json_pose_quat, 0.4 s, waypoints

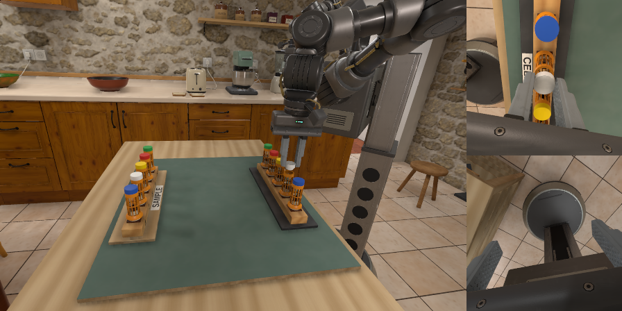R 316 15 1144, 0 0 -100, 0 -100 0, 110. L 40 622 986, 0 0 -100, 82 57 0, 24. Base. Camera -153 1160 1222, 52 -76 -38, -82 -58 5
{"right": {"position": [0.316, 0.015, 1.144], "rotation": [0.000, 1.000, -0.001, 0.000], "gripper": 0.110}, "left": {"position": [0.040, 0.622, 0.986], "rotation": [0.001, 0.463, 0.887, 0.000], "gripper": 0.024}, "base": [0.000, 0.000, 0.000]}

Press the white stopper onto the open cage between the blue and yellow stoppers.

{"right": {"position": [0.317, 0.015, 1.144]}, "left": {"position": [0.040, 0.623, 0.983], "rotation": [-0.001, 0.462, 0.887, 0.000], "gripper": 0.000}}
